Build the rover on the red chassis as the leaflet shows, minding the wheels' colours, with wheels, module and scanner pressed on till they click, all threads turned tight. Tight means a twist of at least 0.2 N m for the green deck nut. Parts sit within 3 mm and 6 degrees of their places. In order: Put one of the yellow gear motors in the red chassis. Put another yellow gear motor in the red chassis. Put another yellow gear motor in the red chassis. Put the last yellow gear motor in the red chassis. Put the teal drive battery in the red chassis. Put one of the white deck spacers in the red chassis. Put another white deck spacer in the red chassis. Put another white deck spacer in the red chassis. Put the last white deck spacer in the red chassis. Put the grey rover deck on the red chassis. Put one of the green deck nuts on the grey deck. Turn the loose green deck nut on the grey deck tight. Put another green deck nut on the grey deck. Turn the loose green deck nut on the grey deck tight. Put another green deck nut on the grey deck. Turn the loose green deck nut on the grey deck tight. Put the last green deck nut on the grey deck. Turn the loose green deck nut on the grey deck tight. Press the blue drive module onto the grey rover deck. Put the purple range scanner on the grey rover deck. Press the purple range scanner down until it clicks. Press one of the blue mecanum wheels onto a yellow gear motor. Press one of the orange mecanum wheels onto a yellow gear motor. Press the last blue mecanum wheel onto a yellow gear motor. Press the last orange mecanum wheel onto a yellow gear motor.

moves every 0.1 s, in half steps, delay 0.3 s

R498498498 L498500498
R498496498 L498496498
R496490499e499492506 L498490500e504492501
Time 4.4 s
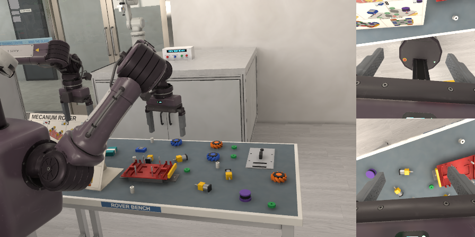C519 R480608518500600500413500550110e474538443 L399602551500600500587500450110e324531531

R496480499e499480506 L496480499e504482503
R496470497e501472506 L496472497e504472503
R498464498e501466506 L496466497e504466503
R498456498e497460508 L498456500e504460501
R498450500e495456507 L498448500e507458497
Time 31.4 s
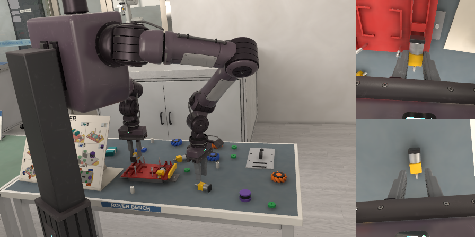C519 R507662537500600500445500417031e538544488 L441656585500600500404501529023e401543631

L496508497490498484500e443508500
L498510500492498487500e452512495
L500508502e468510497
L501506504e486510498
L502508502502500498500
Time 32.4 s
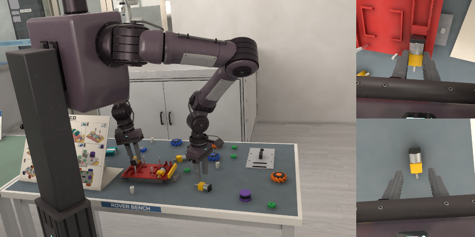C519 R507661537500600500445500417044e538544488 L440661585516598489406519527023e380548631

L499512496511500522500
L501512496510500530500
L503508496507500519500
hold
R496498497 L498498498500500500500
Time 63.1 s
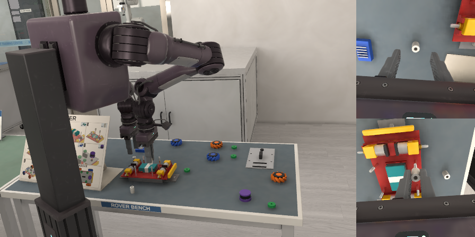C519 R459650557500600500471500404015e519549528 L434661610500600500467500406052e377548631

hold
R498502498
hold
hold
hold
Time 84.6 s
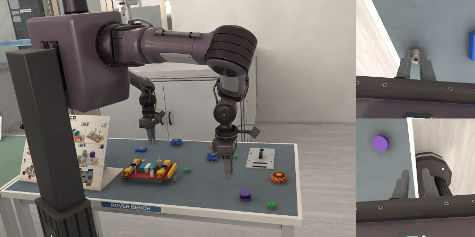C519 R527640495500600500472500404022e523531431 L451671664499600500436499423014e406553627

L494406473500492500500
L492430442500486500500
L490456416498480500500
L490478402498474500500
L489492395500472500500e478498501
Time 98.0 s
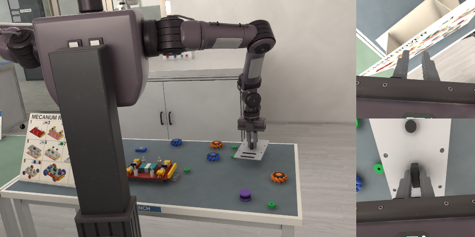C519 R563659590500600500590500456013e562537536 L372594598500600500548500413022e314510555

R397484487500540500500e492500523
R397482487500540500500
R397482487500538502500
R397482489500538502500
R397482489500540500500
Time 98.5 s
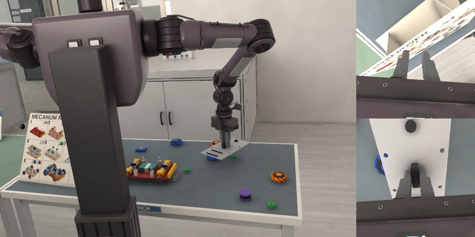C519 R534654588500600501567500426013e562537536 L372594598500600500548500413022e314510555

R399484489500540500500
R397484489500538500500e466516562
R397482489500538500500
R397482489500540500500
R397482487500540502500
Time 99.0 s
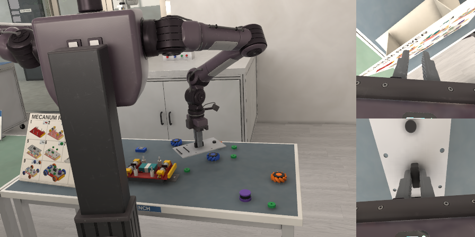C519 R505650585500600501535501406013e558541546 L372594598500600500548500413022e314510556

R399482489500538502500
R397484487498540500500e429524568
R397484489500540500500e419520567
R396484491500540500500e409502569
R421508490500532500500e418490559
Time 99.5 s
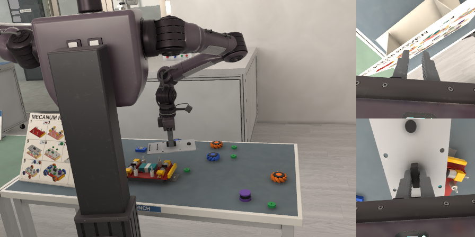C519 R477645582500600500499500400013e545547563 L371594598500600500548500413022e314510555

R458542494500516500500e447504530
R488546496500506502500
R503522496
R505504497
hold
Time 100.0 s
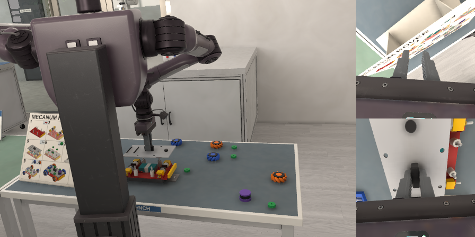C519 R456649580501600500473500404013e524549579 L371595598500600500549500413022e314510555

R500498498
R498500488
R493502469
R490504456502502500500
R491508454
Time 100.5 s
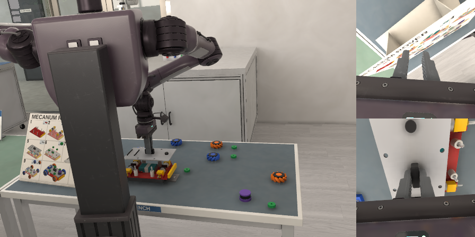C519 R456651580500600500472500404013e523551578 L371594598500600500548500413022e314510555

R493512467500500500500
R496516483
R501512496
hold
R502500498
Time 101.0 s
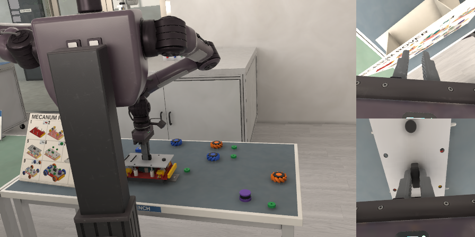C519 R453654570500600500471500404013e521555578 L371594598500600500548500413022e314510555

hold
hold
R502498498
hold
R504498501
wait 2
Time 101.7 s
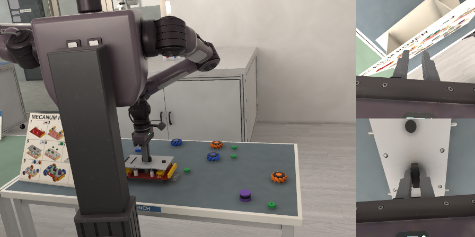C519 R453655570500600500471500404013e521556577 L371594598500600500548500413022e314510555

hold
R503512496
R503522496
R502516498
hold
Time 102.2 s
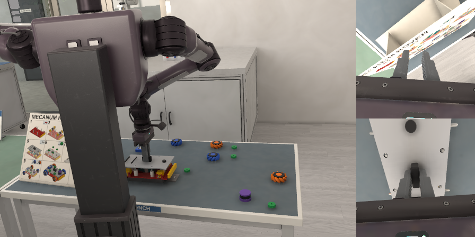C519 R454655570500600500471500404013e521556577 L371594598500600500548500413022e314510555

hold
R502500498500500500532
hold
hold
hold
hold
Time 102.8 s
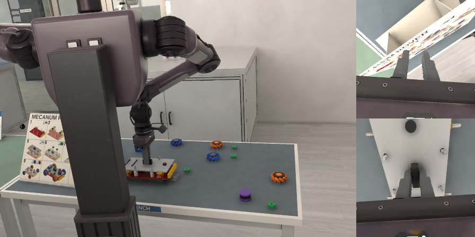C519 R454658570500600500471500404013e521557577 L371594598500600500548500413022e314510555

hold
R505494497
R516468498500494500500e514474504
R536446501500484500500e530452502
R560468503500472500500e553458486
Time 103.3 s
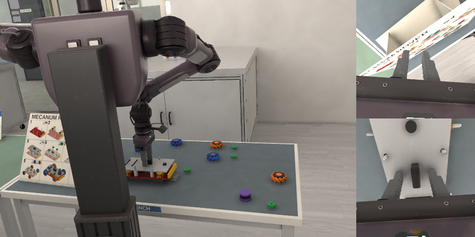C519 R454658570500600500471500404045e521557577 L371595598500600500548500413022e314510555

R580502506500464500500
R590518507500460500500
R590522507502460500500
R588522505500460500500
R586524507500460500500
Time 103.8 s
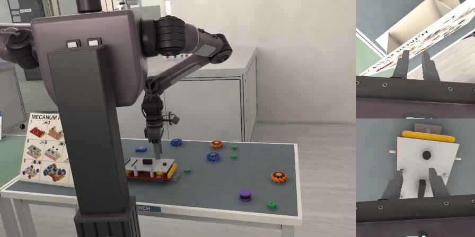C519 R469653572500600500495500400045e532549573 L371595598500600500548500413022e314510555

R574536507500464500500
R558546505500472500500e523510469
R532532501502484500500e511514479
R510510500
hold
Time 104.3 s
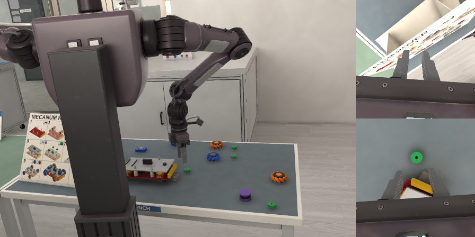C519 R491661574500600500530500405045e548544561 L371594598500600500548500413022e314510555

hold
hold
hold
hold
R498498498
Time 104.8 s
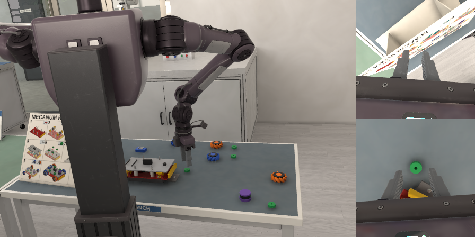C519 R494664574500600501534501406045e549545558 L371594598500600500548500413022e314510555

hold
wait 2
R500522498498500500500
R498542498
R498540498
R500530498
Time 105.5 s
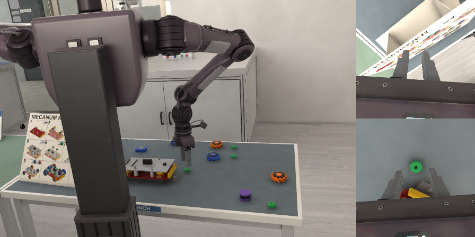C519 R494665574500600501534501406045e549545558 L371594598500600500548500413022e314510555

R500516498
R501504496
hold
hold
R500500500500500500460
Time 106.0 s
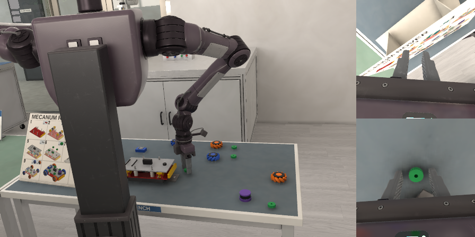C519 R493673574500600500534500406045e546551560 L371594598500600500548500413022e314510555

R500500500500500500460
R500498498500500500460
hold
hold
R500500498500500500462
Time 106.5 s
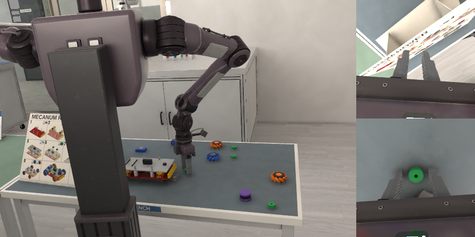C519 R493673574500600500534500406045e546551560 L371594598500600500548500413022e314510555

hold
hold
R500492498
R500456498
R500416498
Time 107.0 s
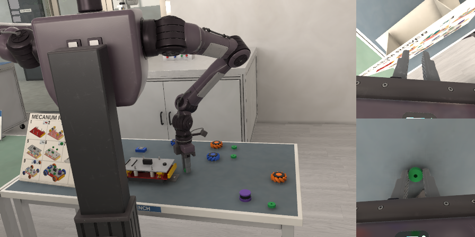C519 R493673574500600500534500406024e546551560 L371594598500600500548500413022e314510555

R498398498e526448486
R490400497e517454492
R465416491e496468516
R438436483500502500500
R416462479
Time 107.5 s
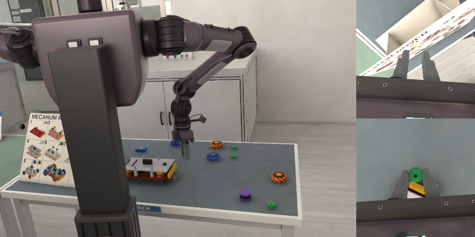C519 R493655574500600500534500406024e551543557 L371594598500600500548500413022e314510555

R405482476500502498500
R399490473500504498500
R399492473500504500500e407524569
R401492473500504502500e402520558
R405492474e400518548
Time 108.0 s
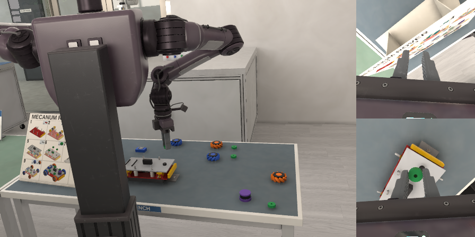C519 R472643569500600500533500405024e542541568 L371594598500600500549500413022e314510556

R409504476500502500500e390506544
R418522478500502500500e399514529
R451546487e442528508
R487560494e481532495
R504540499
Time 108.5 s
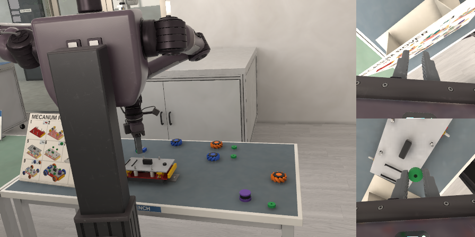C519 R445643563501600500530500405024e513546584 L371594598500600500548500413022e314510555

hold
hold
hold
R500508498
R500516498500496500500
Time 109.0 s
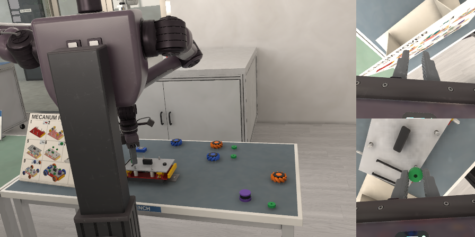C519 R442652562500600500530500404024e505552584 L372594598500600500548500413022e314510556

R502514498500464500500
R504508499500430500500
R502502498500418500500
R500500498500416500500e478468513
R501500496500416502500
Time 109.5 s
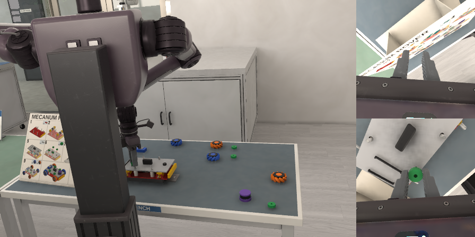C519 R441655562500600500548500412024e504553584 L371594598500600500549500413022e314510555

R501502496502416502500
R503502496502414500500
R504500499500414500500e472464510
R502502500500416500500e479474507
R500504498500422500500e494496501
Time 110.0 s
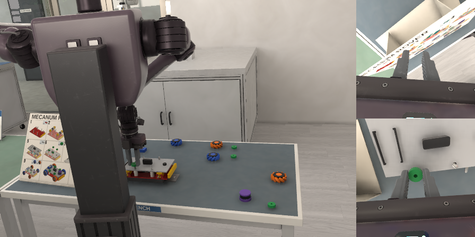C519 R441656562500600500597500474024e499545587 L371595598500600500548500413022e314510556

R502502498500452500500
R502500498500484502500
hold
R500498498500500500500
hold
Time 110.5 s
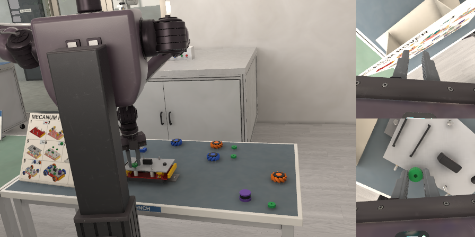C519 R442656562500600500593500536024e494541588 L371594598500600500548500413022e314510556

R500500498
R500506498
R502512498500506500500
R502508498500542500500
R500502498500582500500
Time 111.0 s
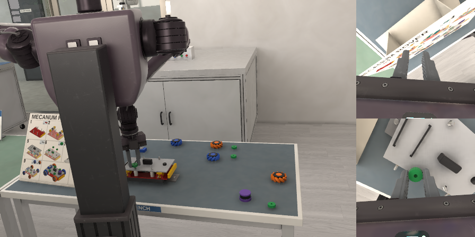C519 R442656562500600500593500536024e494541588 L371594598500600500548500413022e314510555

R500502500502598500500
R502502500502600500500
R502504500500600500500
R502504498500600500500e522534485
R502504498500602500500
